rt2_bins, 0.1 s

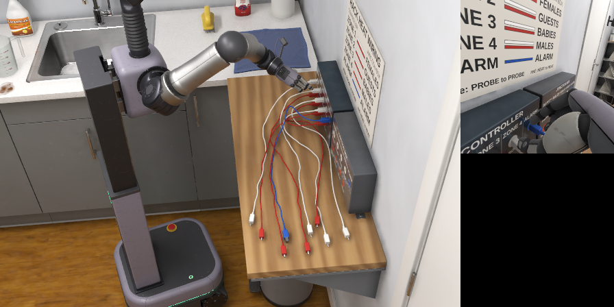R 567 -181 193, 73 -16 -67, -5 -98 18, 11, tips 12 23 104, 13 57 106, 5 36 60, -8 34 54. Base. Camera -174 -1566 1328, 23 70 -68, 93 -35 -5

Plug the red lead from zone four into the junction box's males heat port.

0 119 112 128 115 120 138 221 128 128 128 128 128 128 128 128 129 128 128 128 128 128 128
